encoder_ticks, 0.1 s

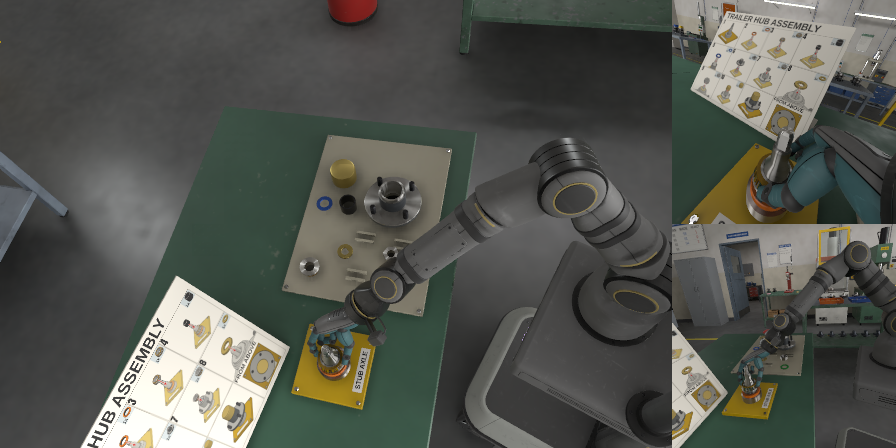R joints -2 33 35 106 35 3 -18, 465 346 59, -17 49 -85, 95 33 0, 27, tips 17 12 105, 12 67 105, 5 38 53. Torso joints 525. Base. Camera 201 484 1059, 35 -33 -88, -84 -52 -14
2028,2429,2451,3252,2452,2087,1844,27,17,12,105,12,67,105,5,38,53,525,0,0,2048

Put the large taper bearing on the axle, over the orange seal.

2039,2472,2466,3248,2440,2058,1827,12,17,58,84,20,18,80,5,38,53,525,0,0,2048
